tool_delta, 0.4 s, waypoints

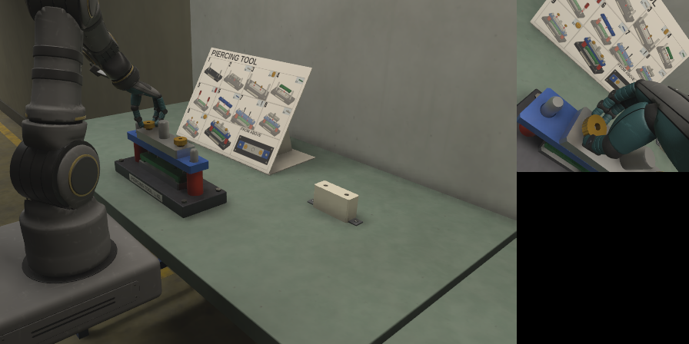R -263 353 1104, -1 100 0, 81 1 59, 23, tips 13 21 104, 21 57 105, 5 57 105. Base. Camera 500, 1 40 92, 100 -2 0

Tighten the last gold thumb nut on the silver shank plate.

R501499500498500615485t502514496i498490497m500490497 B500500500
